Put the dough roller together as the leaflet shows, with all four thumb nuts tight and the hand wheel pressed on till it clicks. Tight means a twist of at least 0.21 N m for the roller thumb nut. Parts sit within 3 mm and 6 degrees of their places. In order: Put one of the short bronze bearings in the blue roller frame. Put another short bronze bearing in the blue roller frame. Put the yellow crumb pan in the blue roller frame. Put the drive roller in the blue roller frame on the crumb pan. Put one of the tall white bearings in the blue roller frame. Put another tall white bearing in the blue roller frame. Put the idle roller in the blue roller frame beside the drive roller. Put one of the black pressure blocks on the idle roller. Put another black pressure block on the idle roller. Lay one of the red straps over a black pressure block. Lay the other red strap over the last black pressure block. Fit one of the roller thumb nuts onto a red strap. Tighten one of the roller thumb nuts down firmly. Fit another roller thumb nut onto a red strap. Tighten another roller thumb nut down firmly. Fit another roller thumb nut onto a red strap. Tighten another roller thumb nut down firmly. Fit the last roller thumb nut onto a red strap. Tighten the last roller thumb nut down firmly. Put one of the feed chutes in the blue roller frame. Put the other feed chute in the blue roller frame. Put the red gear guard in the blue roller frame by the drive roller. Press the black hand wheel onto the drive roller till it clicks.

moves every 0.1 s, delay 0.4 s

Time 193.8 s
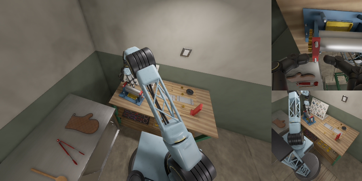C552 R472680422487594469588496452034t500470658i530622659m500527660r470623659e509563341 E517552

Rt500493507m500508507
Rt500476517i500502498m500527517
Rt500453519m500548518
Rt500452512m500552509
Rt500464502
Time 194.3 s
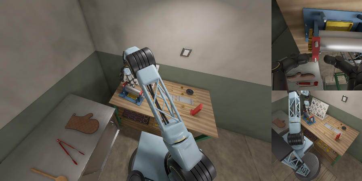C552 R472680422487594469588496452035t500469658i530623658m500528660r470622659e509563341 E517552

Rt500480497m500516498
Rt500490497
hold
R502499499t500499499i500502498m500498500r500503498
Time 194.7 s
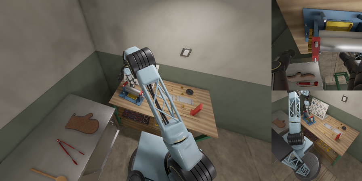C552 R472680422487594469588496452136t500422679i530623659m500581680r470622659e509563341 E517552

R501493499500498500500t500504500m500494500
R502484499500495500500t500508500m500492500
R505471499501487500500t500510500m500491500
R512461499503479500500t500510499m500490499
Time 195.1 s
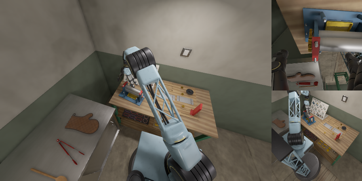C552 R472680422487594469588496452152t500409676i530623659m500590678r470622659e509563341 E517552

R527459498504469500500t500509499m500490499
R544465497504462500500t500507500m500490500
R557480497504461500500t500506500m500490500e507483490
R564495497504463500500t500506500m500489500
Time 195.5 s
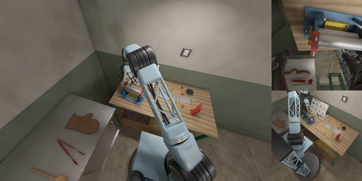C552 R474671422492595469594497465138t500418676i530622659m500580679r470624657e510560339 E517552

R566508496503467500500t500507500m500489500
R566515497503471501500t500508499m500489500
R566518497503473501500t500508499m500489500
R565518496502473501500t500508500m500489500
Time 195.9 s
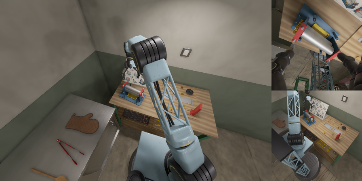C552 R493659421507597475598498518116t500427676i530622659m500566678r470625657e515548333 E517552

R565518496502473502500t500509500m500488500
R565518497502473502500t500509500m500488500
R565518496502473502500t500510500m500488500
R565518496502473503500t500509500m500489500
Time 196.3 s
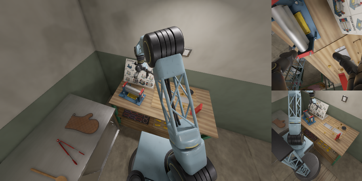C552 R521665419514598484581498559094t500436676i530622659m500553678r470625657e526540330 E517552

R565518496502473503500t500509500m500495500
R566518497501474503500t500510500m500496500
R563517497501474503500t500511500
R560517497501475503500t500512500m500498500
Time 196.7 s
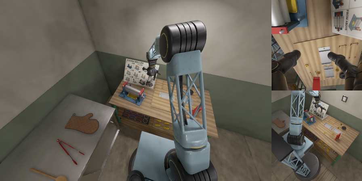C552 R548672418516598492550499586070t500445676i530622659m500539678r470625657e541535329 E517552

R559516497501476503500t500501500m500498500
R558516497500477503500t500502499i500500499m500493498r500496503
R557516497500477503500t500502500i500502498m500499500r500501500
R557516497499477503500t500505500i500503497m500501500r500501499
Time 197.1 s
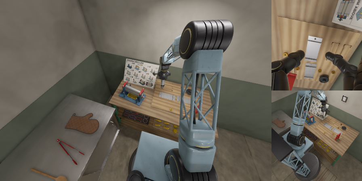C552 R575680417513599499513499599053t500457676i530622659m500534678r470625657e559534330 E517552

R557516498499476503500m500503501
R557517498499475503500t500501500m500501500
R557518498499475503500t500502499i500503498m500495499r500497503
R556520497499471503500t500502500i500504496m500501500r500501500
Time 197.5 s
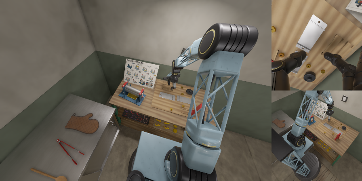C552 R599686416509600503477499597046t500460676i530620661m500530677r470624658e580536331 E517552

R556523497498468503500t500503500i500503497m500497500r500499501
R552528498498471502500t500501501i500503497m500503501r500501499
R545533499499478501500
R530531499499486501500i500501499
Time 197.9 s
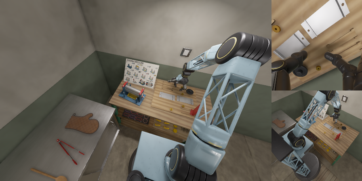C552 R620692415504600503447500585044t500463676i530621661m500531677r470624657e602544330 E517552

R515525499500492500500
R504517499500496500500
R501510499
hold
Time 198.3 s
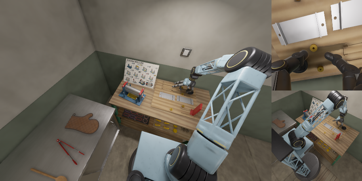C552 R643705414500600500416500554043t500465676i530625657m500532678r470624657e623558330 E517552

hold
hold
hold
hold
